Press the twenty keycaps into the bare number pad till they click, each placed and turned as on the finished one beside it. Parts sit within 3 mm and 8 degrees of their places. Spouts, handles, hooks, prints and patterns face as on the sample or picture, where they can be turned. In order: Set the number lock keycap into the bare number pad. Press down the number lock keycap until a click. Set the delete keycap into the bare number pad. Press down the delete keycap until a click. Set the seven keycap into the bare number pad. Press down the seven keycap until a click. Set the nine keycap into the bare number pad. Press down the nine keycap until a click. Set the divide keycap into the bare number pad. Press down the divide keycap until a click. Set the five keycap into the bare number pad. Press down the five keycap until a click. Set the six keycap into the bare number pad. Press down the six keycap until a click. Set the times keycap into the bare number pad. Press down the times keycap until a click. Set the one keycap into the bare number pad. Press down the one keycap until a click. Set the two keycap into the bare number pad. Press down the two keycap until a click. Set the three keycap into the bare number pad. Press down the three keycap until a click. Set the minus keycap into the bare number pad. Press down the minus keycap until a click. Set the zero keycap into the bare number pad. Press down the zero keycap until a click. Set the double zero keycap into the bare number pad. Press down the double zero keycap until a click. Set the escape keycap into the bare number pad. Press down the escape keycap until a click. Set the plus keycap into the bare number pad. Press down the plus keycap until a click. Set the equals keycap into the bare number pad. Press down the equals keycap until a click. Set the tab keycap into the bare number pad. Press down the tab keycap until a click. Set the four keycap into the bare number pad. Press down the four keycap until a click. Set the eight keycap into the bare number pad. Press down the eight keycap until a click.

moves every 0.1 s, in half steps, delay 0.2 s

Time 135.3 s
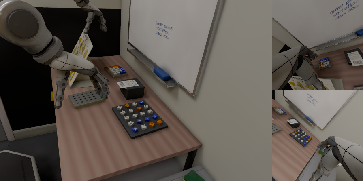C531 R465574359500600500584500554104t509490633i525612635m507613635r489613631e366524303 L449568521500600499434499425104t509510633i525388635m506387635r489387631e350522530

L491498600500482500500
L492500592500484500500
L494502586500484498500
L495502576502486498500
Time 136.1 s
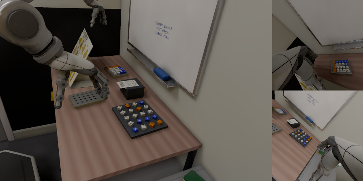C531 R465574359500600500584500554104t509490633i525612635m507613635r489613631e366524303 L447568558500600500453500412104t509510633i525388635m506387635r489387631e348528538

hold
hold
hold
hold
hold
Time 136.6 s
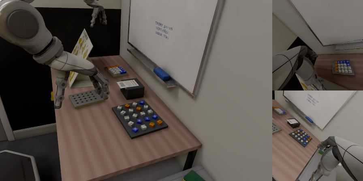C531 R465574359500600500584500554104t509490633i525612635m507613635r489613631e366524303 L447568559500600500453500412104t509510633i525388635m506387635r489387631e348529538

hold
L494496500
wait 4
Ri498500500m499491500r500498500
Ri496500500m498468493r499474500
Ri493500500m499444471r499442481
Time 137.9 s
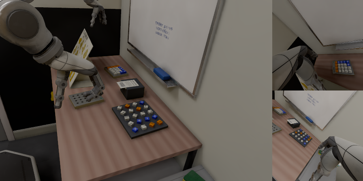C531 R465574359500600500584500554077t509490633i518610635m505555605r488553610e366524303 L447568559500600500453500412104t509510633i525388635m506387635r489387631e348528538

Rm500499497r501500493
B500499500
B501492502
B502479505
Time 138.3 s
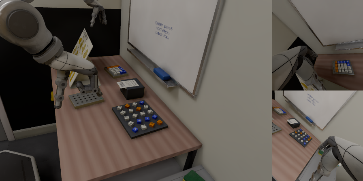C531 R465574359500600500584500554072t509490633i517608636m507547581r489543575e366524303 L447568559500600500453500412104t509510633i525388635m506387635r489387631e348528538

B503465508
R505504492 B503454511
B504446513
B505441514
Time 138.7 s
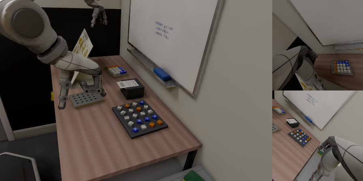C531 R470574356500600500584500555071t509490633i517608636m507547580r489543571e373524298 L449568556500600500455500411104t509510633i525388635m506387635r489387631e351528532

L496498502 B505441514
B504445513
B504452511
B503463508
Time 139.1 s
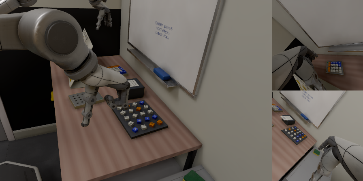C531 R488575342500600500581500558071t509490633i517608636m507547580r489543571e392524282 L459567541500600500458500409104t509510633i525388635m506387635r489387631e361528515

B502476505
B500490503
hold
hold
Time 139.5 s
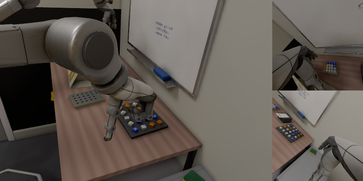C531 R500575334499600500580500560071t509490633i517608636m507547580r489543571e405524271 L466568532500600500460500408104t509510633i525388635m506387635r489387631e368528504

hold
hold
hold
hold
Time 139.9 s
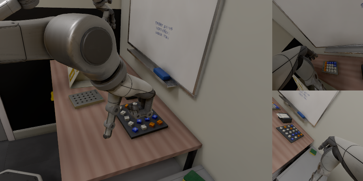C531 R499574335500600500580500560071t509490633i517608636m507547580r489543571e405524271 L465568533500600500461500408104t509510633i525388635m506387635r489387631e368528504

hold
hold
hold
hold
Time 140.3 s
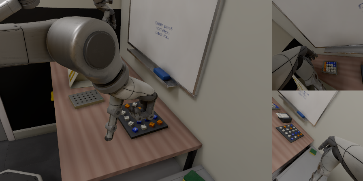C531 R500574334500600500580500560071t509490633i517608636m507547580r489543571e406524271 L465568532500600500461500408104t509510633i525388635m506387635r489387631e368528503

R497504514500492500500t501505501i499499500
R496512534500484500500t501509501i499496500
R498524562500472500500t502511500i500494499
R498536584500462498500t502510500i500496499
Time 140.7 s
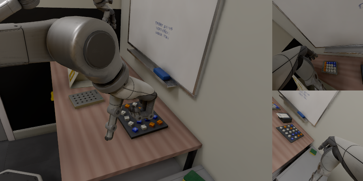C531 R499575335500600500579500562069t509491633i517606636m507547580r489543571e407524271 L465568532500600500461500408104t509510633i525388635m506387635r489387631e368528503

R499544604500452498500t502510498i500496498
R498550616500446498500t502510495i500495499
R498552620500442498500t502510492i500492496
R498554622500442498500t502509490i500491492
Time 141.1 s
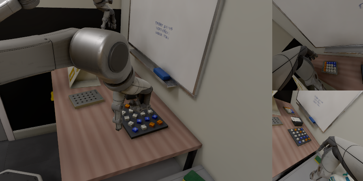C531 R499582352500600499560500580051t511505634i516598636m507547580r489543571e421532271 L465568532500600500461500408104t509510633i525388635m506387635r489387631e368528503

R496554622500442500500t502509493i500491490
R498554622502442500500t502510496i500491492
R498556620502444498500t501507499i500491496
R496558620502444498500i501490499
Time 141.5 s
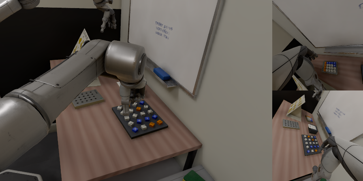C531 R500594377501600499521501598031t514519623i516586627m507547580r489543571e448553280 L465568532500600500461500408104t509510633i525388635m506387635r489387631e368528503

R496556622502444498500t500502500i500495500e582582620
R496556620500444498500t500502500i500495500
R496558618500444496500t501504500i501496500
R498562618502444498500
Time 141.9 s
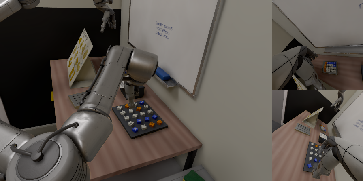C531 R500606403501600501480500598019t516525622i517575624m507547580r489543571e469574302 L465568532500600500461500408104t509510633i525388635m506387635r489387631e368528504

R498562618502444498500i500497499
R498562616502446498500t500509498i501490496m500500498r500500498
R496566614502446496500t500501500i500499500m500501500r500500501
R496568610502448496500i500503501r500500501
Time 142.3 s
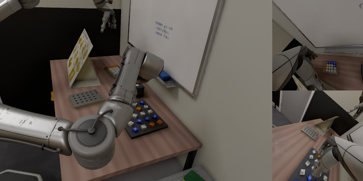C531 R500620428502600502442499581014t516529622i518571624m507547580r489543571e478586332 L465568532500600500461500408104t509510633i525388635m506387635r489387631e368528504

R497568596502456496500i499505502
R499564578500464496500m500500501
R499548546500478498500
R499532520500490498500
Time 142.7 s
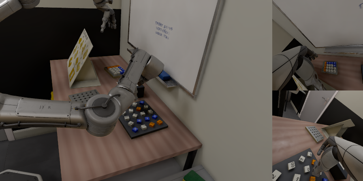C531 R500634451501600504416499554012t516531622i518571623m507547580r489543572e477592365 L465568533500600500461500408104t509510633i525388635m506387635r489387631e368528504

R500514504
R500504500
R500498498500500498500
hold
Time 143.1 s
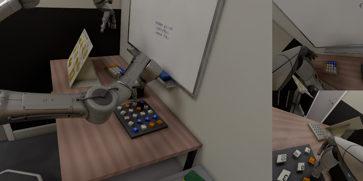C531 R499642458501600504411499545013t516530622i518571624m507547580r489543572e473594377 L465568533500600500461500408104t509510633i525388635m506387635r489387631e367527504

hold
hold
hold
hold
R496496498
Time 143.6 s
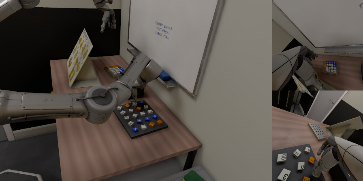C531 R500642458502600504411500545013t516530622i518571624m507547580r489543572e473594377 L465568533500600500461500408104t509510633i525388635m506387635r489387631e367528504

R494496496
hold
hold
hold
R496518498500502500500
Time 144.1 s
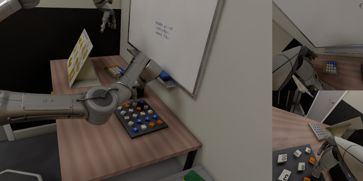C531 R499642458502600504411500545013t516530622i518571624m507547580r489543572e474594376 L465568532500600500461500408104t509510633i525388635m506387635r489387631e367528504

R494538494500506500500t500501500i500498500e498518496
R494536494t501504500i501495500
R496520496
R496506500t501504500i501495500
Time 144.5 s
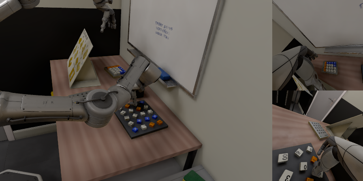C531 R499648457502600503412500547012t516531622i518570624m507547580r489543572e474596375 L465568533500600500461500408104t509510633i525388635m506387635r489387631e368528504

Rt500504500i500495500
Rt500500501i500499500
Rt500503499i500497498m500500499r500500498
Rm500500496r500500497
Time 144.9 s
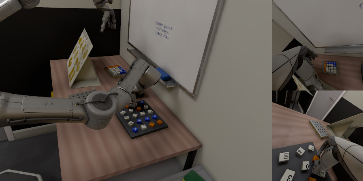C531 R499649457502600504412500547006t517534622i519565624m507547580r489543572e474597375 L465567533500600500461500408104t509510633i525388635m506387635r489387631e368528504

Rt500505498i500496498r500500497
Rt500505499m500500497r500500497
R496490498m500500497r500500497
R496480498m500500497r500500497
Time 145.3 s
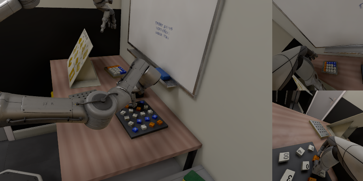C531 R499649457502600504412500547006t517534622i518565623m507547576r489544568e474597375 L465568533500600500461500408104t509510633i525388635m506387635r489387631e368528504

R498464500
R492450503500496500500m500500498r500501498
R461442515500478502500
R424444529500458502500
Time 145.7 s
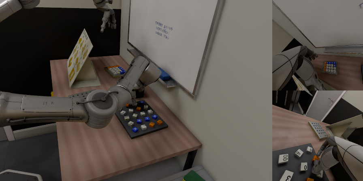C531 R499644457502600504412500547006t517535622i518565624m507547573r489544565e474596374 L465568533500600500461500408104t509510633i525388635m506387635r489387631e368528504

R395458543498442502500
R378478550496432504500e463482594
R368496553494426504500e455470605
R370506553494426502500e447458605
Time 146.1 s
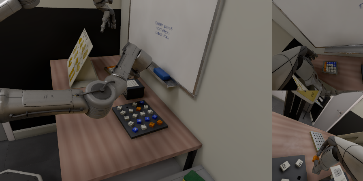C531 R483635464500600504401499516006t517535622i518565624m507547572r489545564e472591382 L465567532500600500461500408104t509510633i525388635m506387635r489387631e368528504

R383514546496434502500e443460600
R401520537496446502500e442472590
R432522525498464502500e453482565
R463520511498480500500e469496540
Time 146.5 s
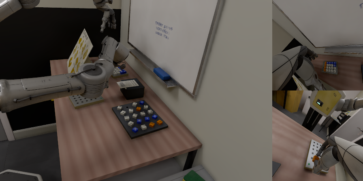C531 R458637474498600499406497467006t517535622i518565624m507547572r489545564e463584401 L465567533500600500461500408104t509510633i525388635m506387635r489387631e368527504

R486510503500492500500e482502523
hold
R498500496
R498500496500500500500
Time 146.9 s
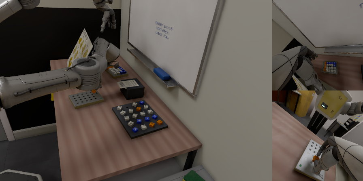C531 R450640477498600497411497454006t517535622i518565624m507547572r489545564e457582409 L465568533500600500461500408104t509510633i525388635m506387635r489387631e368528503

hold
hold
R500498496500496502500
R502500494498492504500
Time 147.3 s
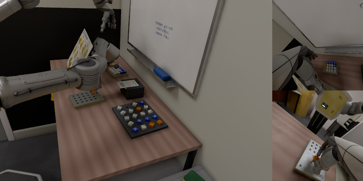C531 R450641477498600497411497454006t517535622i518565624m507547572r489545564e457582410 L465568533500600500461500408104t509510633i525388635m506387635r489387631e368528504

R500500494498494504500
Rt500505498i501496499m500500499
Rt500505498
Rt500505498
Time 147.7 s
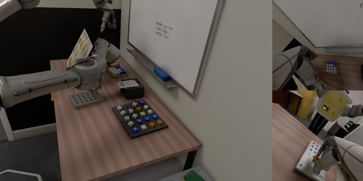C531 R451641477495600496413494451006t517535622i518565624m507547572r489545564e455582411 L465568533500600500461500408104t509510633i525388635m506387635r489387631e368528504

Rt499504498
Rt499504499
Rt499504499
Rt499504499
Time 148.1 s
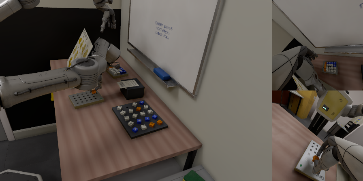C531 R451641477496600496413494451005t517535622i519566624m507547571r489545564e455582411 L465568533500600500461500408104t509510633i525388635m506387635r489387631e368528504

Rt499504499
Rt499504499
Rt499504499
R500498496t499504498
Rt499504498
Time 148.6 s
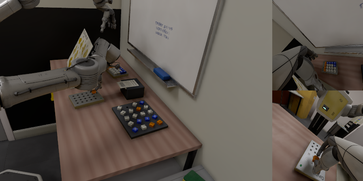C531 R451641477496600496413494451005t517535622i519565624m507547571r489545564e455582411 L465568533500600500461500408104t509510633i525388635m506387635r489387631e368528504

Rt499504498
Rt499504499
Rt499504499
R498506498t499504499
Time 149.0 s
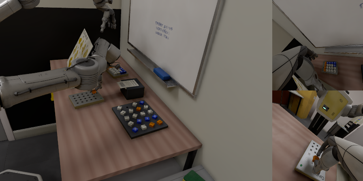C531 R451641476496600496413494451005t517535622i519565624m507547571r489545564e455582411 L465568533500600500461500408104t509510633i525388635m506387635r489387631e368528504

R500518498498502502500t499504499
R500522498t499504499
R498516498t499504499
R498510496t499504499
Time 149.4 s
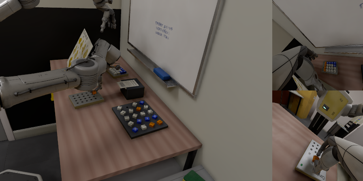C531 R451643477495600495413493452005t517535622i519565624m507547571r489545564e454584412 L465568533500600500461500408104t509510633i525388635m506387635r489387631e368528504

R498508496t499504499
R498506496t499504499
Rt499504499
Rt499504498
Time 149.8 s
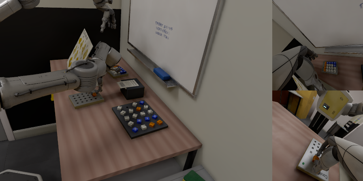C531 R451646477495600495413493452005t517535622i519565624m507547571r489545564e454586412 L465568533500600500461500408104t509510633i525388635m506387635r489387631e368528504

Rt499504498
Rt499504499
Rt500502500i500498499
R498500498t500500501i500499500
